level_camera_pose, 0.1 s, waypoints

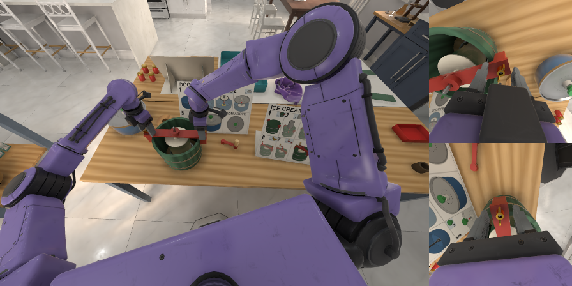R -55 521 393, 0 100 0, 0 0 -100, 52. L -308 522 402, -1 100 0, -87 0 49, 52. Base. Head -16 58. Camera 739, 0 84 54, 100 0 0
R486630348500600500500500400052 L423630351499600500413500549052 B500500500 E500500

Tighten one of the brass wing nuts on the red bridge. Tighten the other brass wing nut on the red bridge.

R486630348500600500587500451052 L423630351500600500415500447052 E502500
